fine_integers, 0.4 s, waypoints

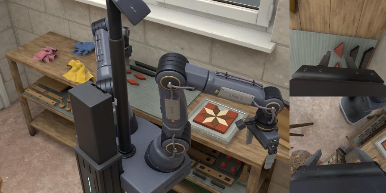R 180 -471 302, -1 0 -100, 44 90 0, 110. L 464 593 63, 0 -1 -100, 97 24 0, 47. Base. Camera -657 -836 1174, 53 60 -60, 73 -68 -3
17999,-47093,30176,-7096,-30535,8,11000,46399,59325,6278,19386,24695,-92,4669,0,0,0

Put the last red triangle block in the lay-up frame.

17996,-47080,30185,-7096,-30532,-17,11000,46475,59129,3376,19385,24696,-88,4669,-1,-10,-5
